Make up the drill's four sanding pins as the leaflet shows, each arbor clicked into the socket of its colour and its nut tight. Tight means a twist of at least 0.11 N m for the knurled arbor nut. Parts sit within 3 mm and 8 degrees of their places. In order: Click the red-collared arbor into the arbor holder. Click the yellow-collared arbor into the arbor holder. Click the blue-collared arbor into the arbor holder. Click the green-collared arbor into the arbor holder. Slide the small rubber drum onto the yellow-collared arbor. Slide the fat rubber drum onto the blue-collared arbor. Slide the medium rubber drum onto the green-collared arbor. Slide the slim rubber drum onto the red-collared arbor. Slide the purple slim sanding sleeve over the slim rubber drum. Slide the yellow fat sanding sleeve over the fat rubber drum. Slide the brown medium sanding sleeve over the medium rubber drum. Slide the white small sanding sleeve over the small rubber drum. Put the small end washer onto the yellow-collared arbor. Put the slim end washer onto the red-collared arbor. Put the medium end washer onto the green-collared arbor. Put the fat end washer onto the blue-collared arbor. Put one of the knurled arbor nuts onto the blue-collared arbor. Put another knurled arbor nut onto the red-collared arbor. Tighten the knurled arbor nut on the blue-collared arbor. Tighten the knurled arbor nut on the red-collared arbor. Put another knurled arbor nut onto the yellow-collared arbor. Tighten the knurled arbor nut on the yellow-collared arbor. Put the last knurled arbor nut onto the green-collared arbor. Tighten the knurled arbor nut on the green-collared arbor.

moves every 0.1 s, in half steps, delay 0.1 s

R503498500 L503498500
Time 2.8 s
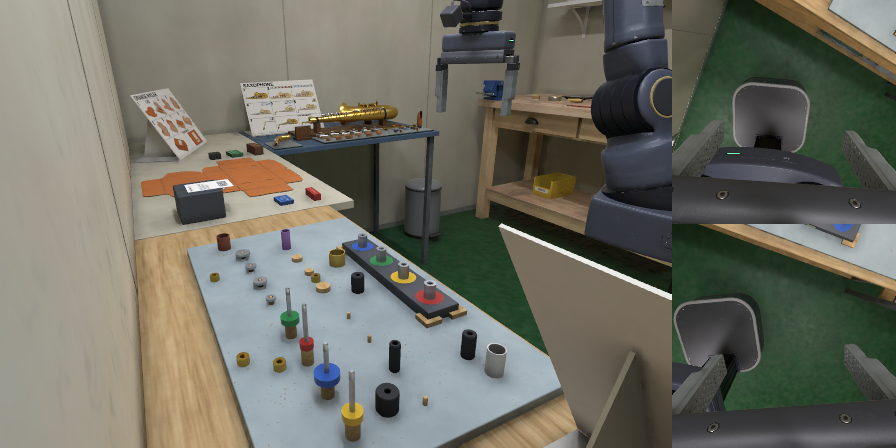C522 R563525441500600500425500566110e633442468 L615515362500600500425500566110e693444361

B501497498
B505490492
B510480485
B515470477
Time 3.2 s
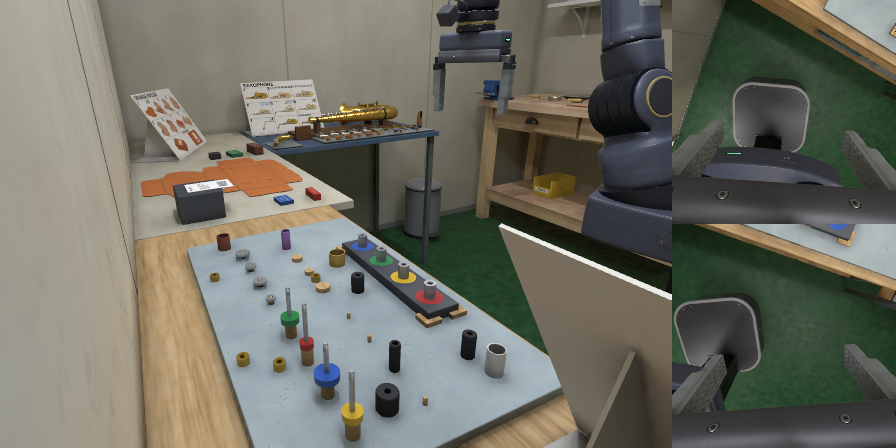C522 R562524443500600500426500567110e632442469 L612514364500600500426500567110e690444362

B519461470
B523454464
B525448460
B527442455
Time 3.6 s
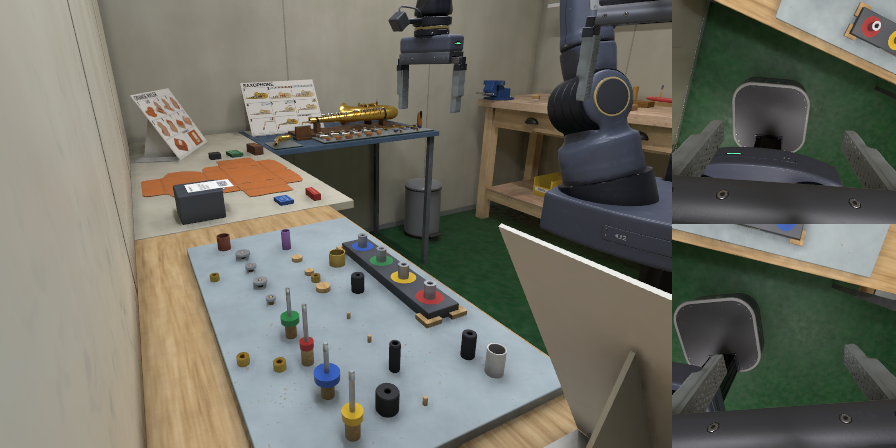C522 R545525460500600500433500574110e619442478 L588514377500600500433500574110e668444366

B528440453
B529439453
B529440453
B527443455
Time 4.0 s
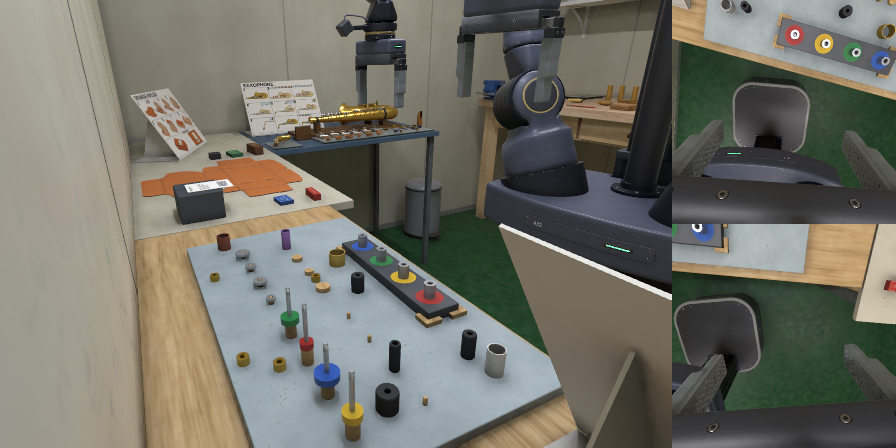C522 R524525488500600500444500583110e600442496 L555514400500600500444500583110e634444378

B525446458
B523452464
B520460469
B515470476
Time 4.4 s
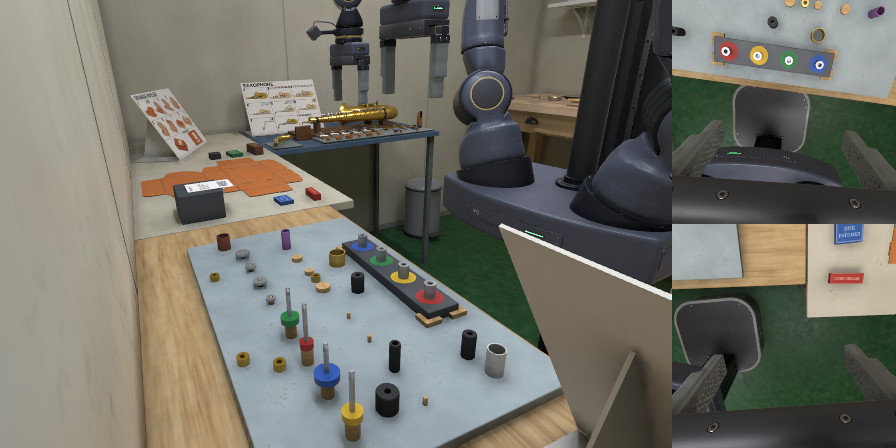C522 R510525515500600500454500589110e586442514 L530514423500600500454500589110e605444393

B510479484
B505490492
hold
hold
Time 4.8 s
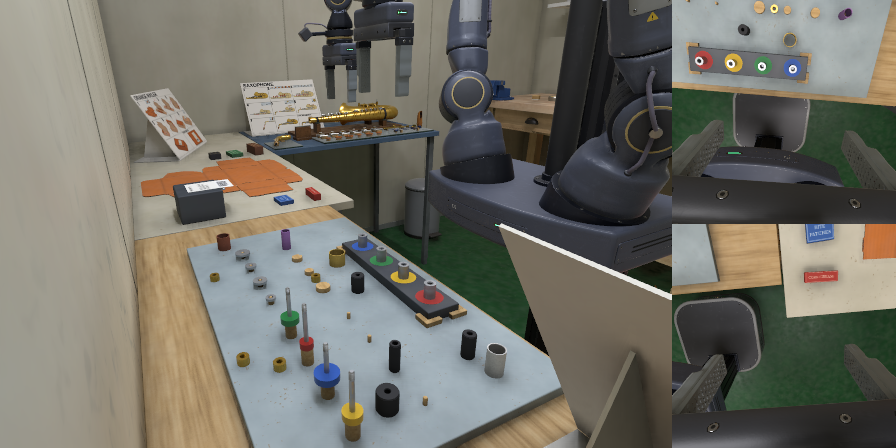C522 R506525524500600500457500591110e581442522 L522514432500600500458500591110e593444400

hold
hold
L495496485500500500460
R503498497 L490494464500500500460
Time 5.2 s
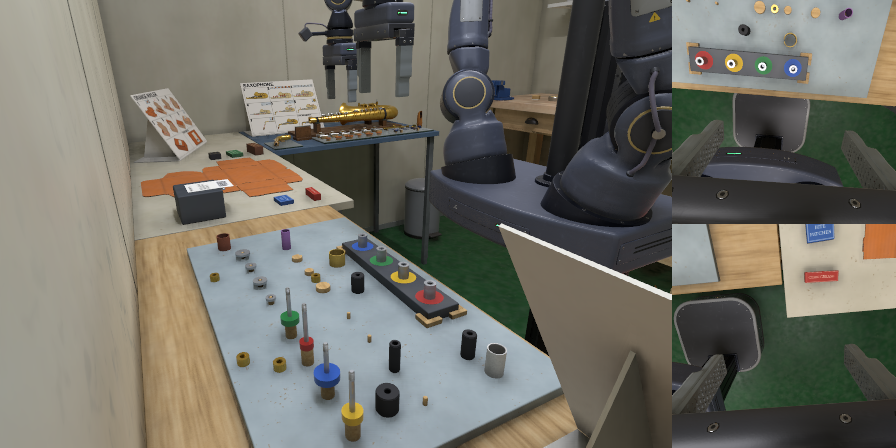C522 R506525524500600500457500590110e581442522 L522514431500600500458500591110e593444400

L480506440500500500460
L471522427
L466534415501500502460
L467542410501500502460
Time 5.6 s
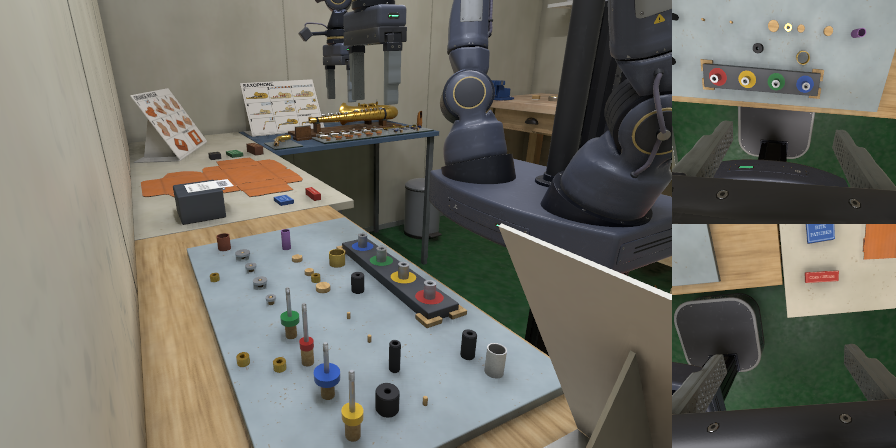C522 R506525524500600500457500590110e581442522 L517517418500600500458500591086e591445397

L467546407500500500460
L466548408498500501460
R503498500 L465548411498500501470
L465552411
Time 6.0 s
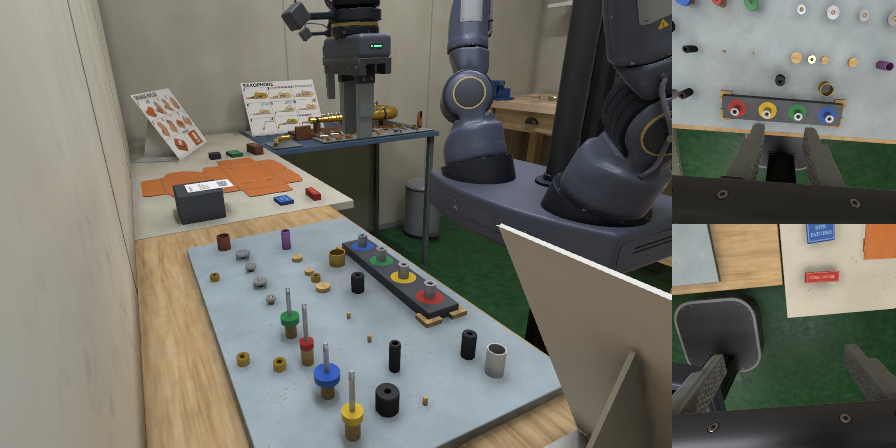C522 R506525524500600500457500590110e581442522 L509528398500600500458500591028e585448391

L467552413
L467556413
L466556415
L469558416
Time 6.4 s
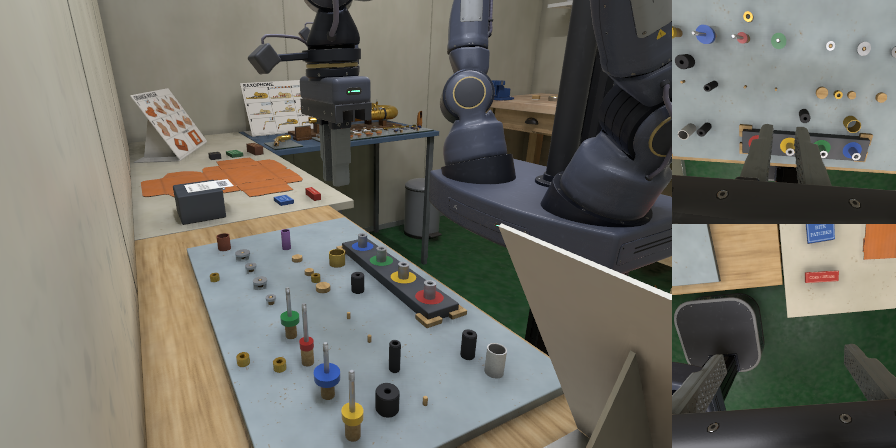C522 R506525524500600500457500590110e581442522 L501539379500600500458500591020e576455385

L468562417
L469566421
L473568429
L479568442
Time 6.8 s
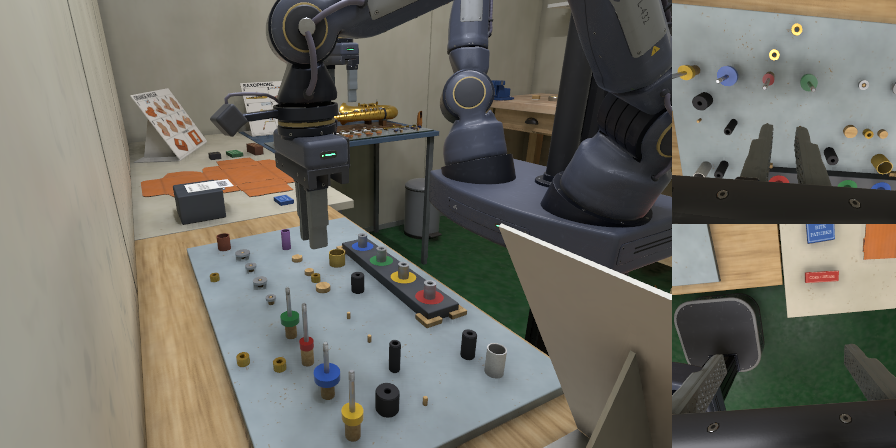C522 R506525524500600500457500590110e581442522 L494553362501600500458500591020e567465378

L487560461
L494546481
L500524494498498501500
hold
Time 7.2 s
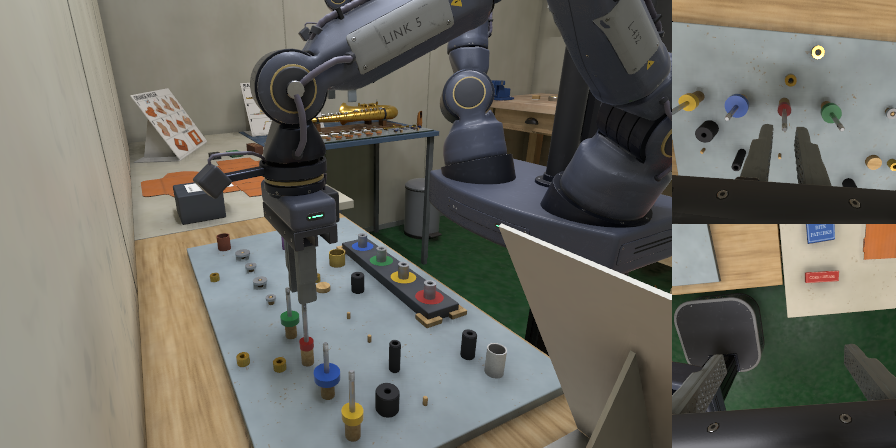C522 R506525524500600500457500590110e581442522 L491565355500600500458500591020e561474373

hold
hold
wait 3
L503496500
hold
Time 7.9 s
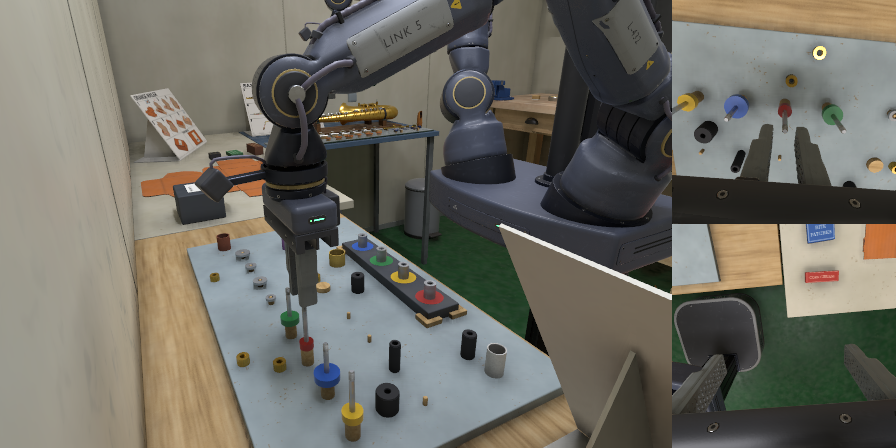C522 R506525524500600500457500590110e581442522 L491565355500600500457500590020e560474373

hold
hold
L501518502
L503538503
L503556503
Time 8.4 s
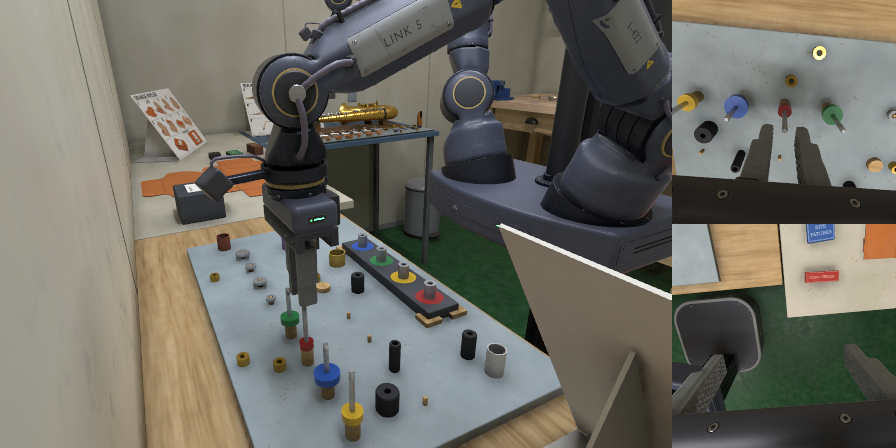C522 R506525524500600500457500590110e581442522 L491566355500600500457500590020e560475373

L500562500
L502552499
L504532499
L503514500
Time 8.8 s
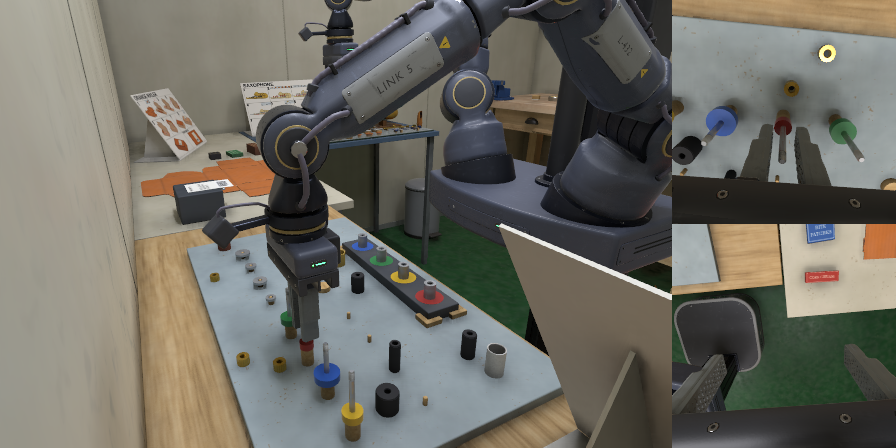C522 R506525524500600500457500590110e581442522 L491579355500600500457500590020e557480372

hold
hold
hold
L503498500501500502480
hold
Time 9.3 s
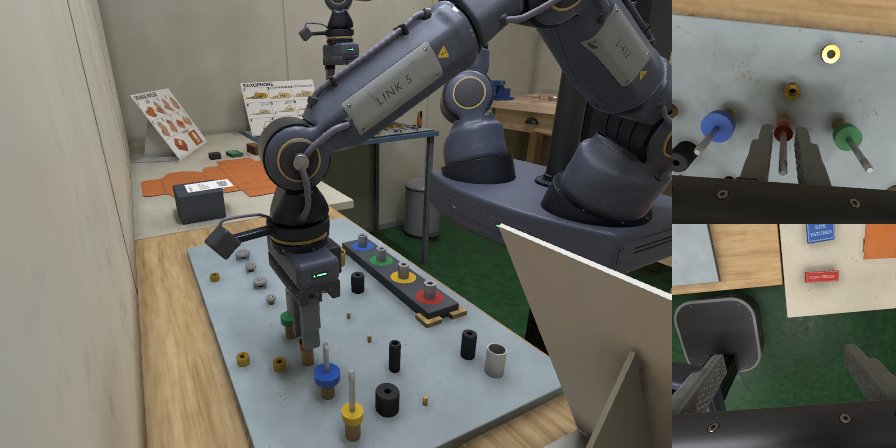C522 R506525524500600500457500590110e581442522 L491581355500600500457500590020e556481372

hold
hold
hold
hold
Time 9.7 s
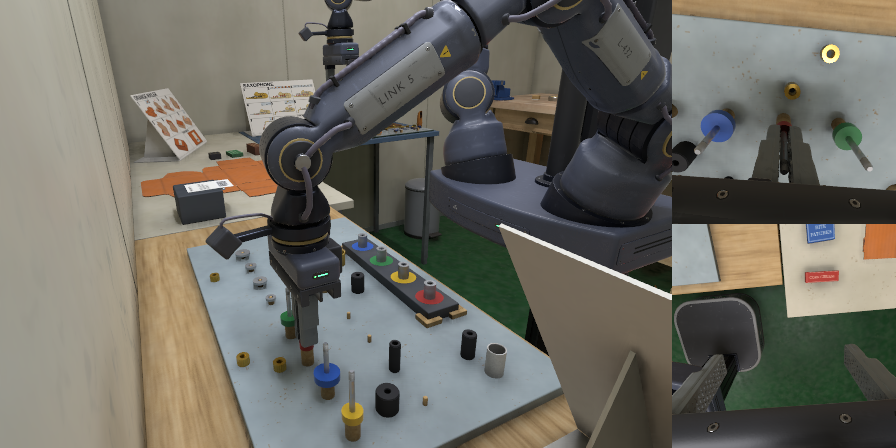C522 R506525524500600500457500590110e581442522 L491581355500600500457500590005e556481372

L502486499
L502466499
L505440503
L515420511
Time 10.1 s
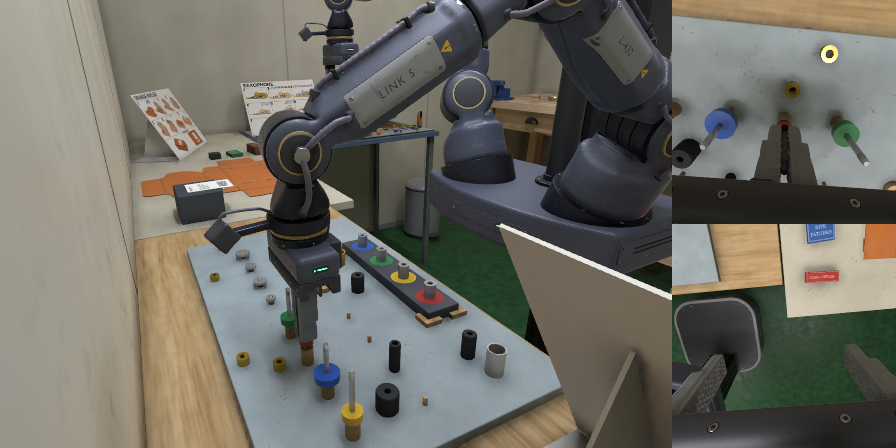C522 R506525524500600500457500590110e581442522 L491578355500600500457500590005e557479372

L534416521
L554426532
L572442544
L581460551
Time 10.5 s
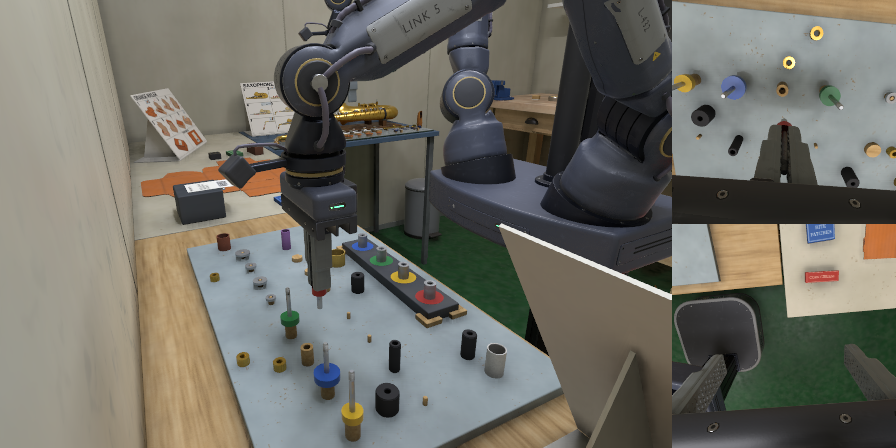C522 R506525524500600500457500590110e581442522 L498562359499600500457500590005e567467375

L588476556500500497500
L589488558
L588502556
L588514556
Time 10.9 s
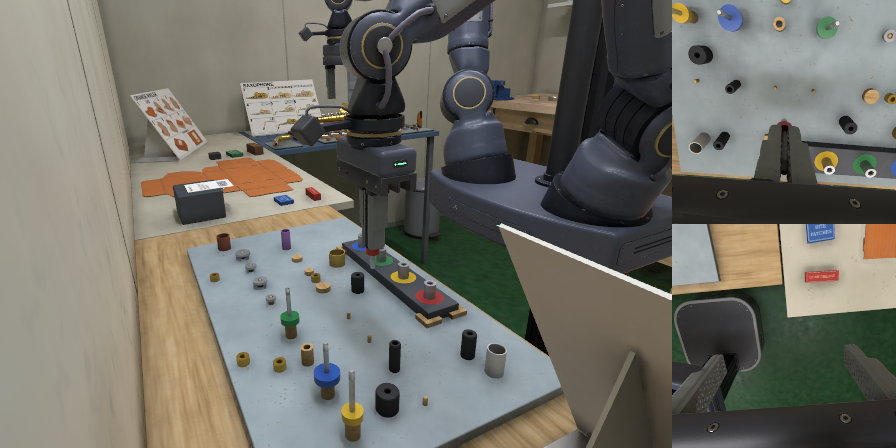C522 R506525524500600500457500590110e581442522 L516556371500600500457500590005e581454379

L581526551
L570540545
L550546531
L527544516
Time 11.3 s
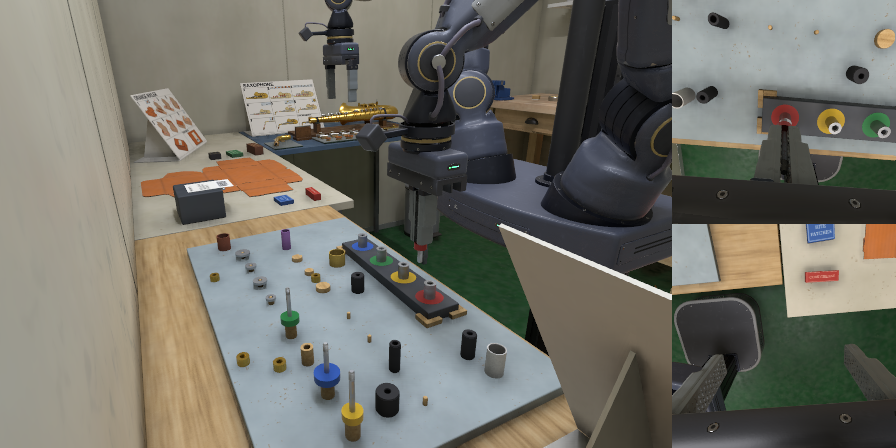C522 R506525524500600500457500590110e581442522 L533562383500600500457500590005e589449382

L511532506
L504516502
hold
L503498500
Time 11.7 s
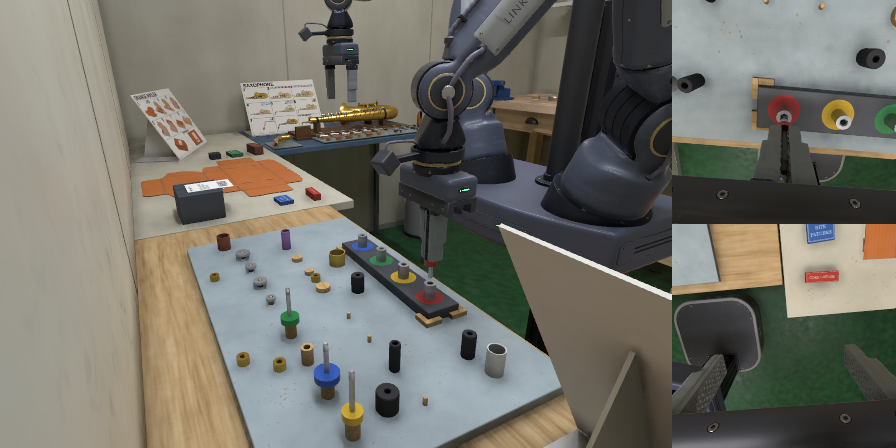C522 R506525524500600500457500590110e581442522 L536569385500600500457500590005e586450382

hold
L503502500
L503508500
L503512500
